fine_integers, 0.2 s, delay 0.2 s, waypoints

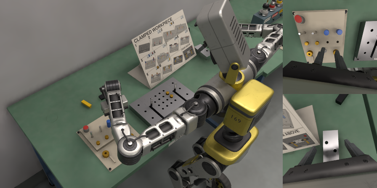R 432 -428 56, 50 -1 -87, -2 -100 0, 93. L 357 370 122, 0 -1 -100, -34 -94 1, 33. Base. Camera -303 875 1185, 48 -48 -74, -71 -71 1
43237,-42796,5561,30336,-317,8104,9257,35701,37001,12184,30849,-5346,44,3255,0,0,0

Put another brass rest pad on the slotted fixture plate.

43269,-42777,5608,30341,-330,8062,9257,36447,42799,7211,30948,-5365,-16,3255,53,39,-1
